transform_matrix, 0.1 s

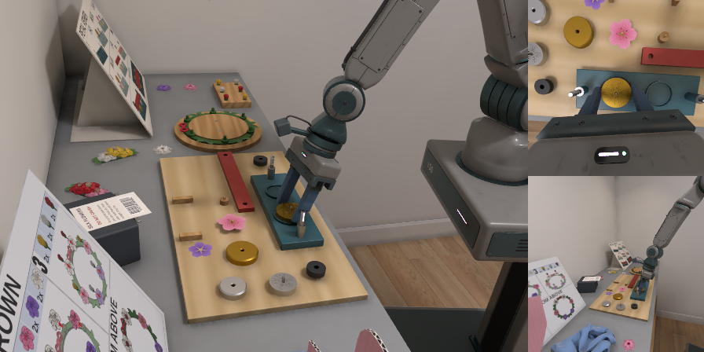R 518 157 49, 33 11 -94, 35 -94 1, 55. Camera 639 969 586, -7 -86 -50, -100 4 7
matrix: 0.879 0.347 0.327 0.518 0.328 -0.938 0.112 0.157 0.346 0.009 -0.938 0.049; gripper: 0.055

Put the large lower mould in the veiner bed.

matrix: 0.879 0.347 0.328 0.518 0.328 -0.938 0.112 0.157 0.346 0.009 -0.938 0.049; gripper: 0.065
